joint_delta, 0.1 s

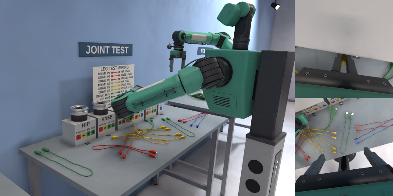R joints 118 33 -97 110 -66 90 -105, 489 -100 391, 0 0 -100, 0 -100 0, 110. L joints 59 32 -73 94 45 -84 67, 658 156 59, 34 7 -94, 14 -99 -2, 14. Torso joints 693. Camera -417 1121 537, 67 -71 -22, -72 -70 4

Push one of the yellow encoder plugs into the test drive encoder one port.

R499499499497500500498500 L501499499492494508498486
